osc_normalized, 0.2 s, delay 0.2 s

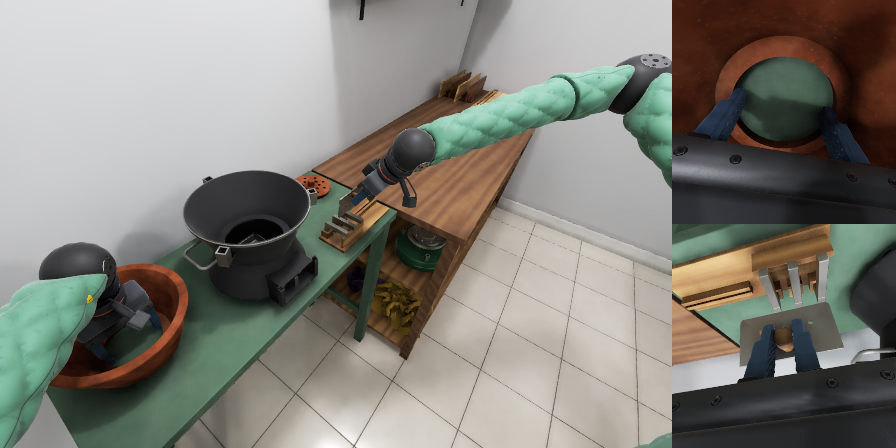R 822 -187 135, 53 6 -84, -12 99 0, 19. L 912 371 14, 0 0 -100, -12 99 0, 80. Base. Camera 443 329 595, 50 -57 -66, -72 -69 6

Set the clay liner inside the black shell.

[-0.076, 0.296, -0.008, -0.014, 0.016, -0.002, 1.00, 0.000, 0.000, 0.000, 0.000, 0.000, 0.000, -0.73, 0.000, 0.000, 0.000]
